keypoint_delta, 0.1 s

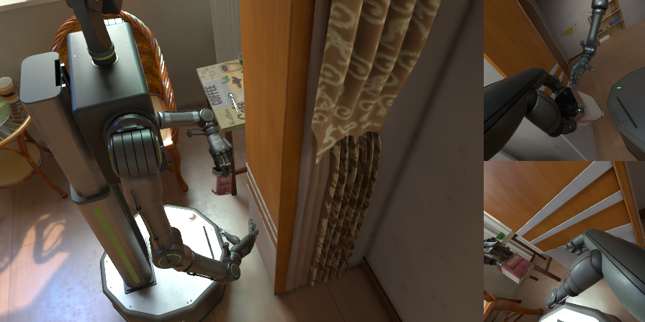R -82 1479 887, -37 31 88, 93 13 34, 114, tips 18 -13 147, 25 124 148, 5 124 149, -15 125 145, -34 123 122. L -145 1410 1147, 15 90 -41, -48 43 77, 67, tips 18 -16 148, 28 -100 149, 7 -100 149, -12 -51 67, -26 -49 60. Camera 1950, -3 76 65, 100 4 0

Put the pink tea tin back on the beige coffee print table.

R493496459503512498505510495t500500500i500500500m500499500r500500500l500500500 L493467559472493495467520517t504456489i499523497m499523495r500500500l501501501
